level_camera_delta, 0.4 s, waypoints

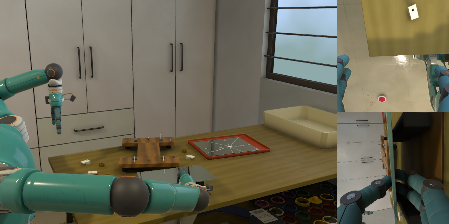R 40 570 1205, -18 21 96, 6 98 -20, 0, tips 0 -8 145, 12 7 146, -12 7 146. L -478 469 1541, -1 100 0, 35 0 -94, 126, tips 0 75 145, 12 -74 147, -12 -74 147. Base. Camera 640, 0 26 97, 100 0 0

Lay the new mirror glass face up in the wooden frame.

R498452507515500503500t500526484i500479489m500476487 L500500500 B500500500
